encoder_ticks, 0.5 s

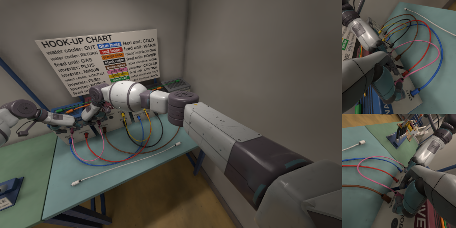R joints 83 -5 -84 54 87 -52 -56, 750 326 147, 30 -1 -95, -22 97 -8, 15, tips 25 34 133, 26 82 135, 9 55 88. L joints 63 64 -60 84 92 -58 -70, 712 477 147, 24 25 -94, -28 94 19, 13, tips 25 -34 133, 27 -82 135, 9 -54 89. Torso joints 553. Base. Camera 131 -17 736, 70 -15 -70, -21 -98 0
2989,1993,1088,2660,3034,1456,1406,15,25,34,133,26,82,135,9,55,88,2764,2777,1371,3009,3092,1385,1256,13,25,-34,133,27,-82,135,9,-54,89,553,0,0,2048

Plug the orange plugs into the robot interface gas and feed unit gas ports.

3032,2139,1047,2898,2868,1496,1782,8,25,39,132,27,77,134,9,54,90,2750,2852,1376,3156,2950,1466,1598,7,25,-39,132,27,-77,134,9,-54,90,553,0,0,2048
